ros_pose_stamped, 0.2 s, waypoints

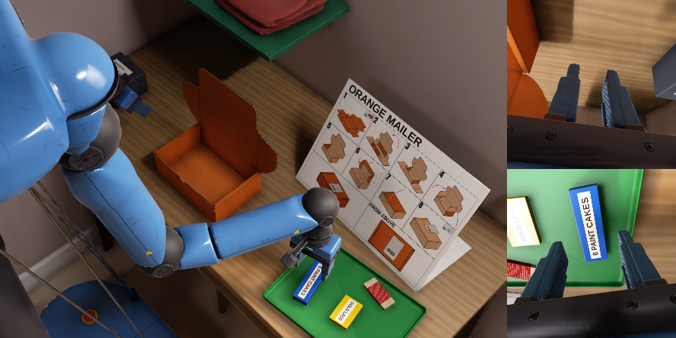R 431 -391 85, 0 0 -100, -27 96 0, 57. L 421 213 131, 50 1 -87, -2 100 0, 28. Base. Camera -181 -870 1381, 42 46 -78, 74 -68 0
right_pose: {position: {x: 0.4311, y: -0.3912, z: 0.0852}, orientation: {x: -0.139, y: 0.990, z: 0.000, w: 0.000}}
right_gripper: {position: 0.0572}
left_pose: {position: {x: 0.4213, y: 0.2130, z: 0.1312}, orientation: {x: -0.009, y: 0.966, z: 0.003, w: 0.259}}
left_gripper: {position: 0.0278}
base: {forward: 0.0000, left: 0.0000, turn_left: 0.000}

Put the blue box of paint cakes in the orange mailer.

right_pose: {position: {x: 0.4330, y: -0.3906, z: 0.0345}, orientation: {x: -0.136, y: 0.991, z: -0.004, w: 0.007}}
left_pose: {position: {x: 0.4218, y: 0.2118, z: 0.1307}, orientation: {x: -0.011, y: 0.965, z: 0.003, w: 0.261}}
base: {forward: 0.0003, left: -0.0007, turn_left: 0.000}
